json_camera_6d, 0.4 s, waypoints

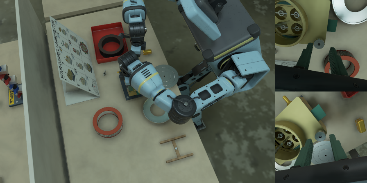R -2 -190 1331, 1 48 88, 13 -87 47, 37. L -38 -33 1240, 1 48 88, 16 87 -47, 36. Base. Camera 1236, -1 -48 -88
{"right": {"position": [-0.002, -0.190, 1.331], "rotation": [-0.991, -0.109, 0.074, 0.131, -0.871, 0.473], "gripper": 0.037}, "left": {"position": [-0.038, -0.033, 1.240], "rotation": [0.988, -0.142, 0.067, 0.157, 0.866, -0.475], "gripper": 0.036}, "base": [0.000, 0.000, 0.000]}

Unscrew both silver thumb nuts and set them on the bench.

{"right": {"position": [-0.002, -0.189, 1.332], "rotation": [-0.993, -0.098, 0.063, 0.116, -0.874, 0.472], "gripper": 0.037}, "left": {"position": [-0.042, -0.036, 1.244], "rotation": [0.997, -0.065, 0.030, 0.072, 0.879, -0.472], "gripper": 0.036}, "base": [0.000, 0.000, 0.000]}
